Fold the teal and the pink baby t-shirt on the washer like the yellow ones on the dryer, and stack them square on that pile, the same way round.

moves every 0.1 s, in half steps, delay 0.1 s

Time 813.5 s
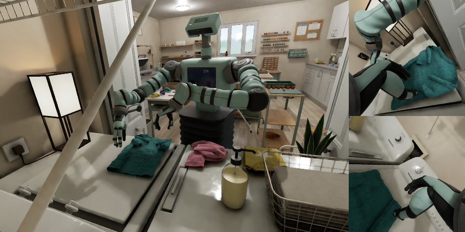C520 R439587408497599486500486401053t513506604i518572606m503572605e440561509 L483585434494600499600506505033t513483604i518438605m503437605e578549409

L495502521500492500500t501491498i500506499m500503499
L491504526500488500500t500498500i500501500m500501500
L488504528500486500500t500491498i500506499m500503499
L487506531500484500500t499503501i500499501m500501501
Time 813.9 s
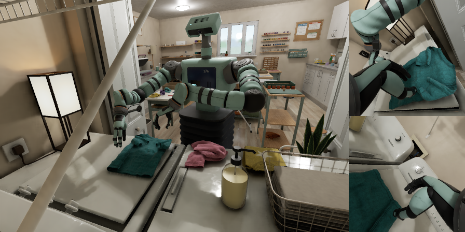C520 R439587408497599486500486401053t513506604i518572606m503572605e440561509 L481586438495600499599506512026t513479604i518441605m503439605e575550410

L486508532500482500500t500497500i500503500m500502500
L483510532500482500500t500505501i500498500m500500501
L481512528500480500500
L477512523500476500500i500498500
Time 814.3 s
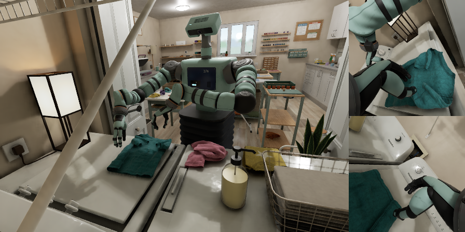C520 R439587408497599486500486401053t513506604i518572606m503572605e440561509 L478588445495600498597505525025t513479604i518442605m503441605e568552413

L475510520500474500500
L472510520500474500500
L471512518500474500500
L473512517500474500500e455502527
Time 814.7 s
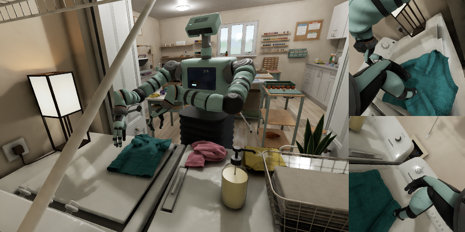C520 R439587408497599486500486401053t513506604i518572606m503572605e440561509 L471591449496600498590505544028t513481604i518441605m503440606e558554418

L474512516498474501500
L473512514498474501500
L474514511500476500500
L475518510500478500500
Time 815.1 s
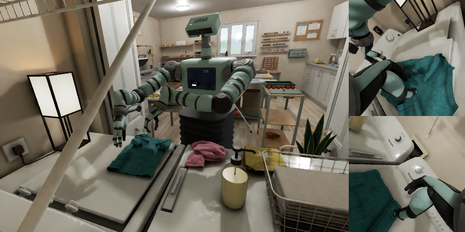C520 R439587408497599486500486401053t513506604i518572606m503572605e440561509 L465595452496600497579505561028t513481604i518441605m503440606e549555425

L479520508498480501500
L481522508498484501500
L483526507
L486532505500496500500
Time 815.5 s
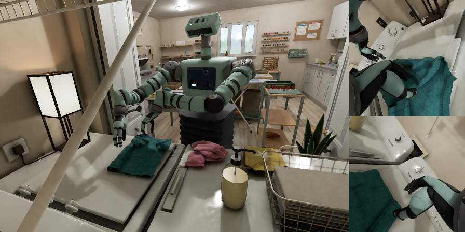C520 R439587408497599486500486401053t513506604i518572606m503572605e440561509 L459600453497600496571505571028t513481604i518441605m503440606e542558432

L491534501
L497520502
hold
hold
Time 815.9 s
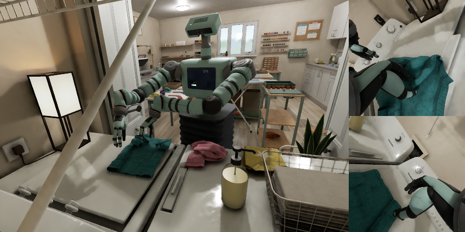C520 R439587408497599486500486401053t513506604i518572606m503572605e440561509 L457606454498600496570504572028t513481604i518441605m503440606e541560435

hold
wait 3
L504494499
hold
L503496500
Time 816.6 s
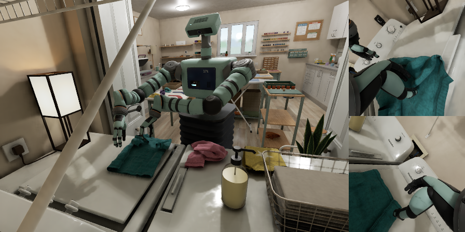C520 R439587408497599486500486401053t513506604i518572606m503572605e440561509 L457606454497600496570505571028t513481604i518441605m503440606e541560435

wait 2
L501500502
L500504503
L498508504500500503500
L498510504
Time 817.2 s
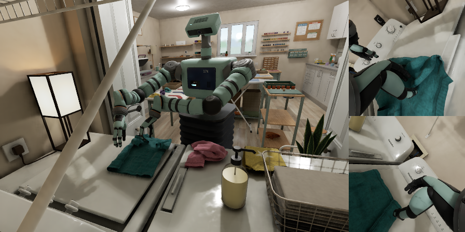C520 R439587408497599486500486401053t513506604i518572606m503572605e440561509 L457607454497600496570505571028t513481604i518441605m503440606e540560436

L498512504
L498512504
L498508504
L500506503
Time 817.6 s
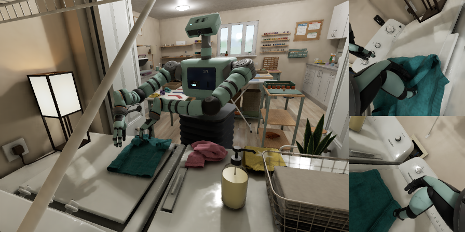C520 R439587408497599486500486401053t513506604i518572606m503572605e440561509 L456610455496600496570506571028t513481604i518441605m503440606e540562437

hold
hold
hold
Lt500495500i500504500m500506499
hold
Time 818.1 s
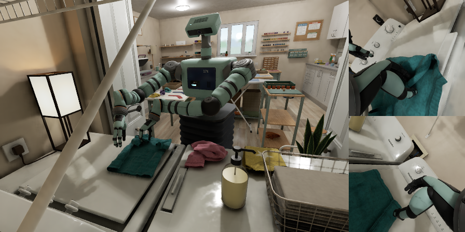C520 R439587408497599486500486401053t513506604i518572606m503572605e440561509 L455611455496600496570505571028t513481604i518441605m503440606e540562438

Li500504500m500506499
Lt500496500i500504500m500505500
Li500504500
Lt500497500i500504500m500504500
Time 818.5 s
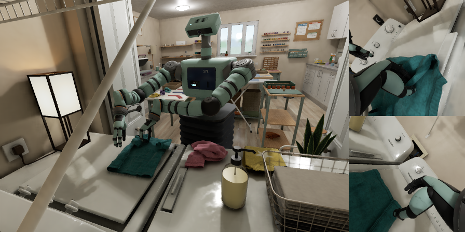C520 R439587408497599486500486401053t513506604i518572606m503572605e440561509 L455611455496600496570505571016t513475604i518446605m503448605e540562438

Lt500497500i500504500m500505500
Lt500496500i500504500
Li500504500m500505500
Lt500496500i500504500m500505500
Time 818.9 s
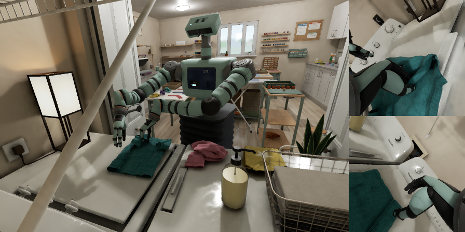C520 R439587408497599486500486401053t513506604i518572606m503572605e440561509 L455611455496600496570505571007t513472604i518451605m503453605e540562438

Lt499496500i500505500m500505500
Lt499496500i500505500m500505500
Lt500496500i500505500m500505500
Lt500494500i500506499m500505500
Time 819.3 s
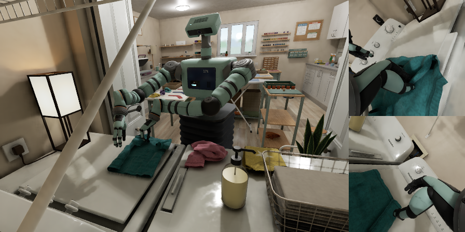C520 R439587408497599486500486401053t513506604i518572606m503572605e440561509 L455611455496600496570505571001t512469605i518455606m503458606e540562438

Lt500493500i500507498m500504499
Lt501492498i499506498m500504498
Lt502483494i498511496m501507496
Lt502476490i497515493m502510494
Lt503475490i498516493
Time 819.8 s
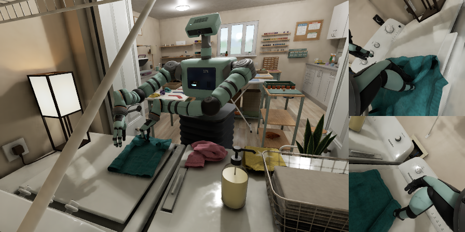C520 R439587408497599486500486401053t513506604i518572606m503572605e440561509 L455611455496600496570505571000t512469606i518458606m503459607e540562438

Lm502509495
Li497515493
hold
hold
